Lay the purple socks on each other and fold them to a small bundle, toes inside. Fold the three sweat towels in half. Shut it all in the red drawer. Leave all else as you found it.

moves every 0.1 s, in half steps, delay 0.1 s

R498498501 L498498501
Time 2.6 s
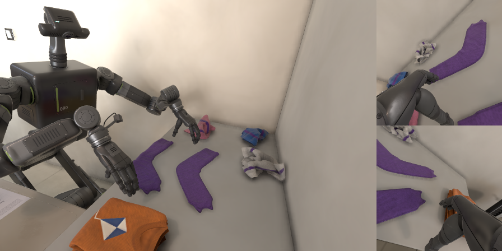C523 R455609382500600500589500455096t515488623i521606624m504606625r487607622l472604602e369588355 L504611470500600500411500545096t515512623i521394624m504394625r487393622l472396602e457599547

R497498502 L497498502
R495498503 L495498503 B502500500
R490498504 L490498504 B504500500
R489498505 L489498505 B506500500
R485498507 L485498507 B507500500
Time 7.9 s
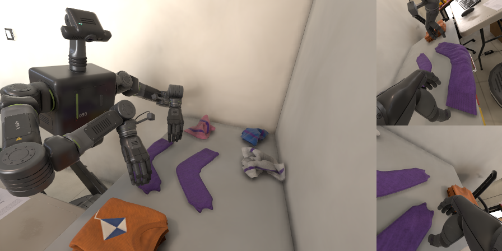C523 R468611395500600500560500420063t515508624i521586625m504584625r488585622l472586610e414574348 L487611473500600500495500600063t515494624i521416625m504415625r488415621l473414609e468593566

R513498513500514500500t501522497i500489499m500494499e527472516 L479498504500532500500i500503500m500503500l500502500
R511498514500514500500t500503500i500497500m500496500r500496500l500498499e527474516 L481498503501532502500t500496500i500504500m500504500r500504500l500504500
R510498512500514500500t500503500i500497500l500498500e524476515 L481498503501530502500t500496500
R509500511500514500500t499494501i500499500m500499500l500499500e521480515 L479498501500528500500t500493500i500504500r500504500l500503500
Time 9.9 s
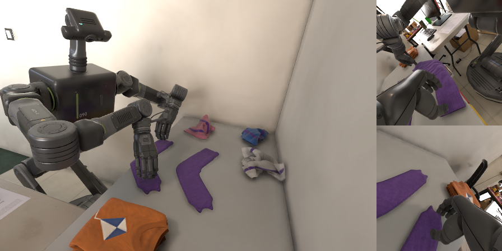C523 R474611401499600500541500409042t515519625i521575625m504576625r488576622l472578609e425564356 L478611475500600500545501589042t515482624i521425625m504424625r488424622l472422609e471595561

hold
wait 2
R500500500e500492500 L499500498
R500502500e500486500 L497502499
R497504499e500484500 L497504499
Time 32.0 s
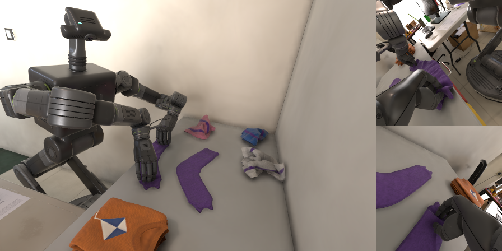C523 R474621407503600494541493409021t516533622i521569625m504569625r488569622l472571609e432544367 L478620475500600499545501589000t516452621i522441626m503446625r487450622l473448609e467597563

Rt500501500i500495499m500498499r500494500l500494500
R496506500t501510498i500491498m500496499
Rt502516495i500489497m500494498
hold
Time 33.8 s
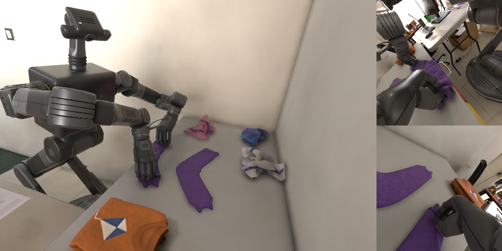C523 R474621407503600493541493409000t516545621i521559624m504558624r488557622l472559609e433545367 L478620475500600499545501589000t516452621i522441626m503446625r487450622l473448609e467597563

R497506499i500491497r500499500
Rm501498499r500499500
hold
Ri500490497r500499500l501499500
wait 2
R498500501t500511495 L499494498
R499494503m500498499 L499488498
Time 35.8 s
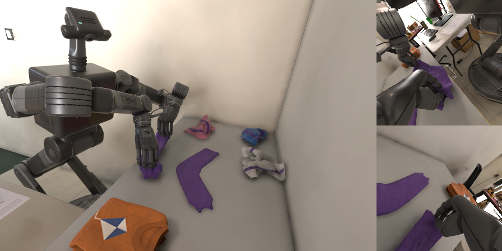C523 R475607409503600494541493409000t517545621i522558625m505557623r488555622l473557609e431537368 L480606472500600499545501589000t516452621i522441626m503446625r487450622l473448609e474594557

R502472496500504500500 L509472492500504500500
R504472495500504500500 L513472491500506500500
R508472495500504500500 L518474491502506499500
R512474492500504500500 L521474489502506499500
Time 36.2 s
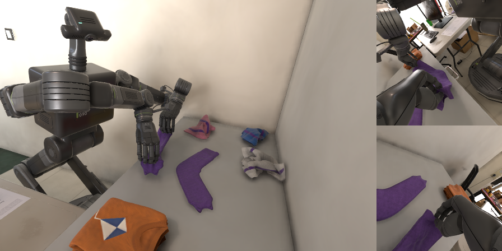C523 R476602408502600494538493408000t517545621i522558625m505557623r488555622l473557609e430534368 L483601471500600500548501588000t516452621i522441626m503446625r487450622l473448609e478593553

R514476489500506500500e495474508 L522474486
R516476488500506500500e492466510 L524474485500504500500
R517474486e492468510 L526476485500506500500
R517478486500504500500 L528478484
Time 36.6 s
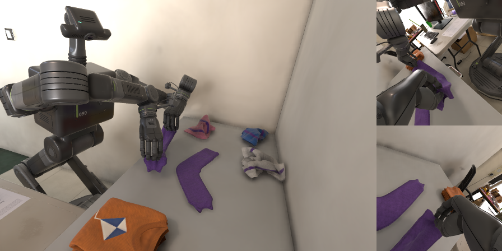C523 R479597406502600494535493407000t517545621i522558625m505557623r488555622l473557609e429529370 L488597468499600500551500586000t516452621i522440626m503446625r487450622l473448609e482591547

R519480485 L530478483499504498500
R519480485502504499500 L528480484499504498500
R518482484502504499500 L526482485502504499500e518480479
R516482485500504500500 L526482485502504499500e517470486
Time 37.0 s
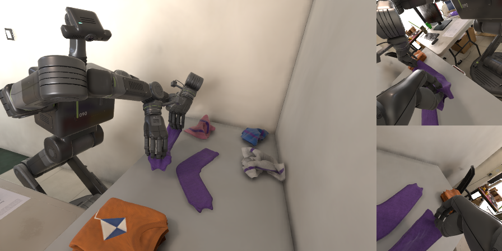C523 R484594403502600494533494406000t516545621i522558625m505557623r488555622l473557609e428528370 L494593465500600500553500585000t516452621i522440626m503446625r487450622l473448609e486589541

R516484485499504498500 L526484485e516474488
R516486488 L523486488499502498500
R514490489500502500500 L520488490500504500500
R510490489500502500500 L518488491
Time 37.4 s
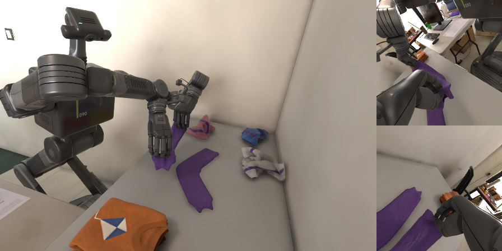C523 R487592401502600494531494405000t516545621i522558625m505557623r488555622l473557609e428527370 L499591463500600500555500584000t516452621i522440626m503446625r487450622l473448609e489585538

R505492492 L510492494
hold
hold
L497498499
hold
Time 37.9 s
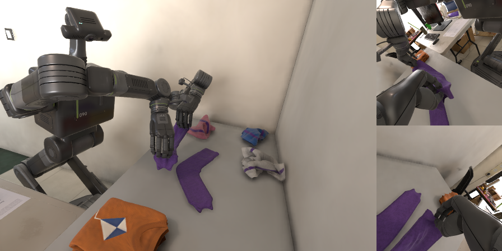C523 R488591400502600494530494405000t516545621i522558625m505557623r488555622l473557609e428527370 L501590462500600500555500583000t517452621i522440626m503446625r487450622l473448609e490585537

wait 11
R502498496 L502498499
R507498496 L508498497e502488503
R510500494 L511498495e503482505
R510500494 L511498495e503484505
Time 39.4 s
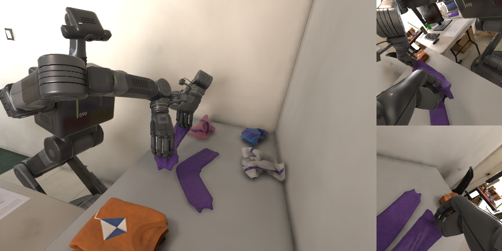C523 R490591400502600494530494405000t516545621i522558625m505557623r488555622l473557609e428527370 L502590462500600500555500583000t517452621i522440626m503446625r487450622l473448609e490583537

R510500494 L511498495
R512498492 L511500495
R515498493 L514500496
R515500493 L514500496
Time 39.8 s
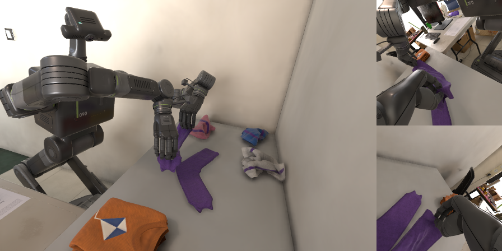C523 R492591398502600494530494405000t516545621i522558625m505557623r488555622l473557609e429528371 L505590461500600500555500583000t517452621i522440626m503446625r487450622l473448609e491582536

R515502493 L516502495
R515502493 L516502495
R516502492 L516504495
R516502492 L517504494
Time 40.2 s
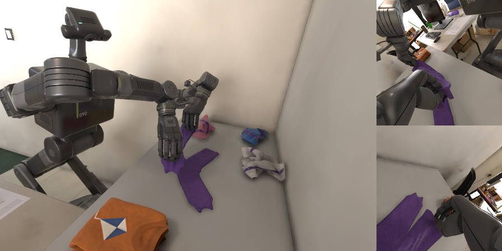C523 R496592397502600494530494405000t516545621i522558625m505557623r488555622l473557609e430529372 L509591460500600500555500583000t517452621i522440626m503446625r487450622l473448609e491581534

R518504491 L517506494
R518504491 L518504495
R518506491 L518506495
R517506494 L518506495
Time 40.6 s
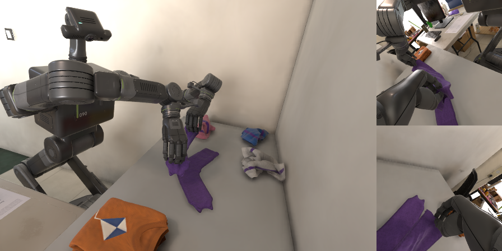C523 R500593395502600494530494405000t516545621i522558625m505557623r488555622l473557609e432531373 L513593459500600500555500583000t517452621i522440626m503446625r487450622l473448609e492581532

R517506494 L518508495
R517506494 L518508495
R517510494 L518512495
R518514495 L518514495
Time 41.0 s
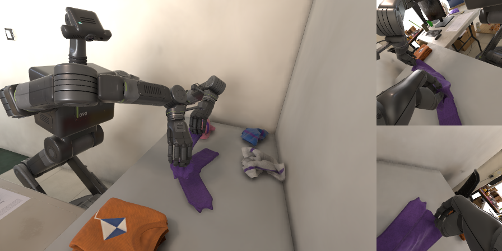C523 R504595394502600494530494405000t516545621i522558625m505557623r488555622l473557609e433533375 L517595458500600500555500583000t517452621i522440626m503446625r487450622l473448609e493581530

R520518494 L520516494
R518518495 L520518494
R518520495 L517518494
R517520496 L516520495
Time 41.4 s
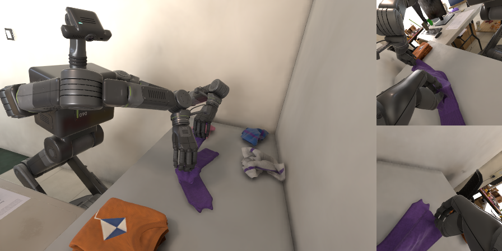C523 R508599393502600494530494405000t516545621i522558625m505557623r488555622l473557609e436536377 L522599457500600500556500583000t517452621i522440626m503446625r487450622l473448609e493582528

R517520496 L514520496
R514520496 L514520496
R512522497 L512518497
R511520498 L512518497
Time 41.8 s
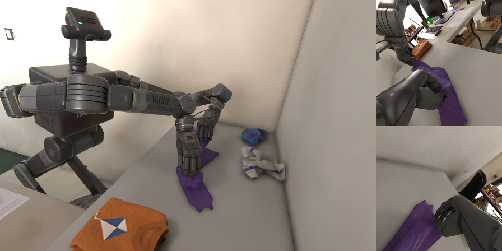C523 R512603393502600494530494405000t516545621i522558625m505557623r488555622l473557609e438540379 L525603457500600500555500583000t517452621i522440626m503446625r487450622l473448609e493583526

R509518496 L509518496
R509518496 L509518496
R508518495 L508518497
R508518497 L508518497
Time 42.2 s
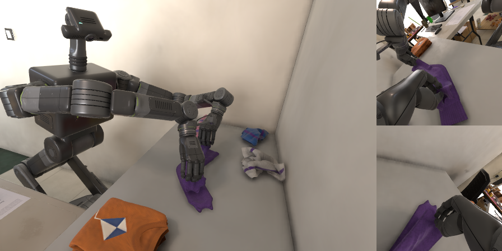C523 R515608392502600494530494405000t516545621i522558625m505557623r488555622l473557609e439543380 L528607456500600500555500583000t517452621i522440626m503446625r487450622l473448609e493584525

R506518498 L506518498
R506518498 L505518497
R505516497 L505516497
R503516498 L505514497
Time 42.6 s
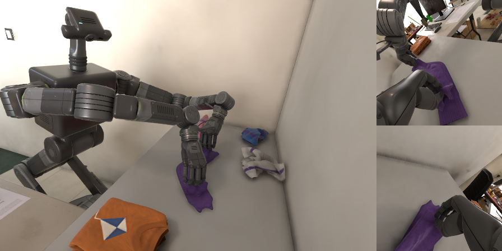C523 R517612392502600494530494405000t516545621i522558625m505557623r488555622l473557609e440546381 L529612456500600500555500583000t517452621i522440626m503446625r487450622l473448609e493585524

R502514499 L503514498
R502514499e505522504 L502514499
R503512498e504526502 L502512499
R501514497e504528500 L502512499
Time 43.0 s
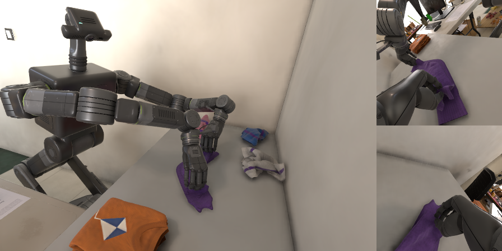C523 R518615392502600494530494405000t516545621i522558625m505557623r488555622l473557609e441549382 L531615456500600500555500583000t517452621i522440626m503446625r487450622l473448609e492586523

R501512497e503524501 L502512499
R499510498e503522501 L500510500
R499502498
hold
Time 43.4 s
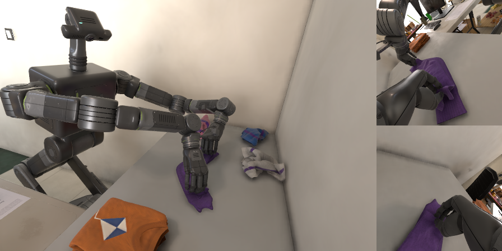C523 R518617391502600494530494405000t516545621i522558625m505557623r488555622l473557609e441553382 L531618455500600500555500583000t517452621i522440626m503446625r487450622l473448609e492587523

L497498499
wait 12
R497500499 L496498498
R496500500 L494500499
R494502502 L493500500
